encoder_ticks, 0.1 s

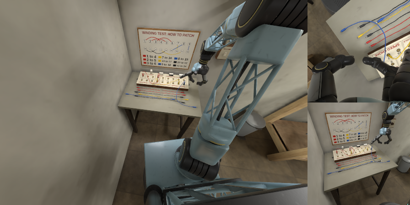R joints 28 24 8 106 -5 56 -58, 609 -227 184, -10 2 -99, 76 65 -6, 20, tips 0 -23 158, 30 125 157, 0 20 160, -30 122 160. Torso joints 445. Base. Camera 13 194 786, 58 -7 -81, -12 -99 0
2371,2322,2140,3257,1990,2683,1388,20,0,-23,158,30,125,157,0,20,160,-30,122,160,445,0,0,2048

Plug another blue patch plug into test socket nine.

2380,2261,2096,3358,2055,2601,1549,20,0,-23,158,30,125,157,0,21,160,-30,126,156,445,0,0,2048
